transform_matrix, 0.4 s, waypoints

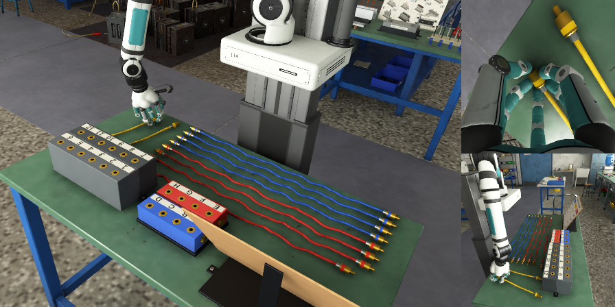R 188 -395 20, -30 7 -95, 93 -20 -31, 30, tips 0 -29 146, 16 -5 148, 12 16 147, -12 16 147, -16 -5 147. Base. Camera 1140 568 798, -70 -44 -57, -57 82 6
matrix: 0.217 0.928 -0.304 0.188 0.976 -0.204 0.073 -0.395 0.005 -0.313 -0.950 0.020; gripper: 0.030; thumb: 0.000 -0.029 0.146; index: 0.016 -0.005 0.148; middle: 0.012 0.016 0.147; ring: -0.012 0.016 0.147; little: -0.016 -0.005 0.147
base: 0.000 0.000 0.000

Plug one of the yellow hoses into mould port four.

matrix: 0.115 0.769 -0.629 0.192 0.993 -0.090 0.072 -0.396 -0.001 -0.633 -0.774 0.024; gripper: 0.025; thumb: 0.000 -0.028 0.147; index: 0.012 -0.004 0.146; middle: 0.010 0.013 0.146; ring: -0.010 0.013 0.146; little: -0.014 -0.005 0.145
